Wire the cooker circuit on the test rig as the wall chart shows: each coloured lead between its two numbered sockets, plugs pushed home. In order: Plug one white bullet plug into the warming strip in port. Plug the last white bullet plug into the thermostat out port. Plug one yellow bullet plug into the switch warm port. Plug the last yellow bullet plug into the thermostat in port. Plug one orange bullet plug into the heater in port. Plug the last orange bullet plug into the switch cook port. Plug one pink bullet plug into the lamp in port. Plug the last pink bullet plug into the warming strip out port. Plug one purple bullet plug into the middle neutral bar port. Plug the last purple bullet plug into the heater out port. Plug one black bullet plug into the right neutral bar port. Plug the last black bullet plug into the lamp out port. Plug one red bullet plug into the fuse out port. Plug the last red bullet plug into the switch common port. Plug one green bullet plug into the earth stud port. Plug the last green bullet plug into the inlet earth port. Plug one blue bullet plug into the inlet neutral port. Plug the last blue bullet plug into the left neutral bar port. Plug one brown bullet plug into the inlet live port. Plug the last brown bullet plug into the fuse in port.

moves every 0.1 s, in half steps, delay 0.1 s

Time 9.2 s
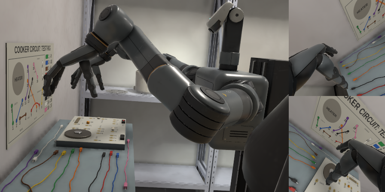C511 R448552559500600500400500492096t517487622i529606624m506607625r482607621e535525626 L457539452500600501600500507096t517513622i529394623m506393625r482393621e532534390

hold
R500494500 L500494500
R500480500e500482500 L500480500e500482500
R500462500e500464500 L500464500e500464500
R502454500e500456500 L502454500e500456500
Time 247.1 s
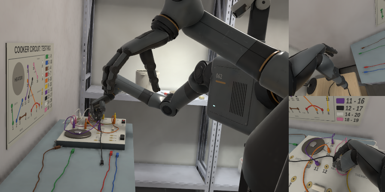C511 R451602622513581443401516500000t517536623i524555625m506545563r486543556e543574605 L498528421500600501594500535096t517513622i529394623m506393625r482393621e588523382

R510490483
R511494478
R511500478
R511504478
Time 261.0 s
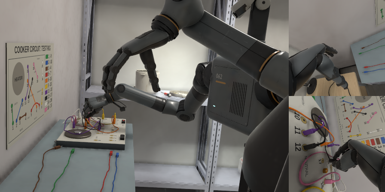C511 R436601625444578529431476431000t518536623i524558625m506545564r486543556e562580607 L498528421500600501594500535096t517513622i529394623m506393625r482393621e588523382

hold
R500504498502500498500
R502508498503500494500
R500508500503500495500
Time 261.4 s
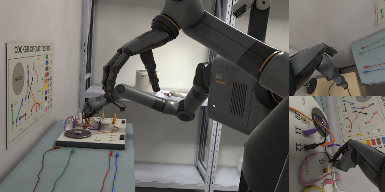C511 R436601624445579529431478431000t518536624i524558625m506545564r486543556e562580607 L498528421500600501594500535096t517513622i529394623m506393625r482393621e588523382

R500508500
R500510500
R502510500
hold
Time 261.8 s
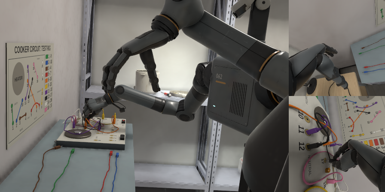C511 R436603625446579530431480431000t518536624i524558625m506545564r486543556e562580607 L498528421500600501594500535096t517513622i529394623m506393625r482393621e588523382

R500502500
R500502500
hold
hold
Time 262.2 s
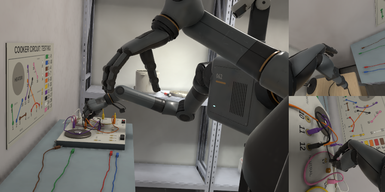C511 R436604624446579530431479431000t518536624i524558625m506545564r486543556e562580607 L498528421500600501594500535096t517513622i529394623m506393625r482393621e588523382

hold
Rt502513496i499488496
Rt503515494i499486494
R504502499500500498500t502511496i499489496
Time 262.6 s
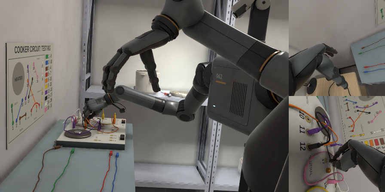C511 R436604624446579530431479431000t517537623i524558625m506545564r486543556e562580607 L498528421500600501594500535096t517513622i529394623m506393625r482393621e588523382

R507502495497500496500t502509497i499490496
R511504494495500497500t503510497i499489496
R513504494495500497500t503513496i499487495
R509506495497500496500t504515495i499485494
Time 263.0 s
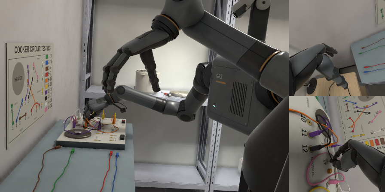C511 R438604623448581528430479431000t517537623i524558625m506545564r486543556e563580607 L498528420500600501594500535096t517513622i529394623m506393625r482393621e588523382

R504506497t504517493i499482492
Rt504514495i499484494
Rt505516494i499482492
R500504502t505518493i498481491
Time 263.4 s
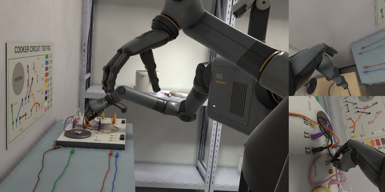C511 R439605623449581528430480431000t516539622i524557624m506545564r486543556e564580607 L498528420500600501594500535096t517513622i529394623m506393625r482393621e588523382

Rt505520492i498480490
Rt506520492
R500504502496500501500t507522491i498478489
R503508506493500505500
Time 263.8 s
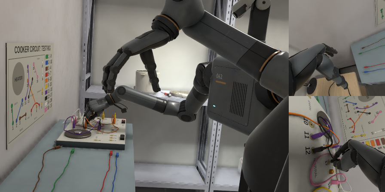C511 R439605622449581527430479431000t515539622i524556624m506545564r486543556e564580607 L498528420500600501594500535096t517513622i529394623m506393625r482393621e588523382

R503510508491500507500
R503512506t508523490
R501516504
R501520504
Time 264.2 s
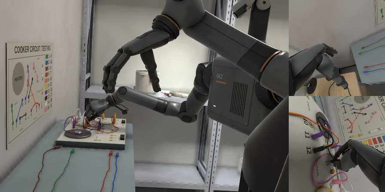C511 R440606623446581523431473432000t515539623i524557624m506545564r486543556e565581606 L498527420500600501594500535096t517513622i529394623m506393625r482393621e588523382

R501520506
R501524506
R499528506
R499530508
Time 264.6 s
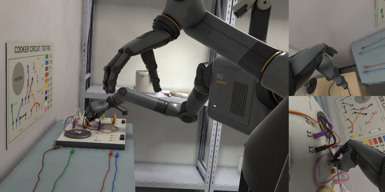C511 R440606623445580524432473432000t514539622i524558624m506545564r486543556e565581606 L499527420499600501594500535096t517513622i529394623m506393625r482393621e588523382

R499530508
R499524508
R499526508t509521491i498476488
hold
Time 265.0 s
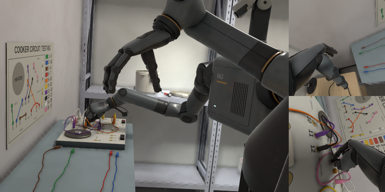C511 R440608623445580523432472432000t514540622i525558624m506545564r486543556e565582606 L499528420499600501594500535096t517513622i529394623m506393625r482393621e588523382

R499522506
R499516506
R499510504
R499504504t510521491
R499502504
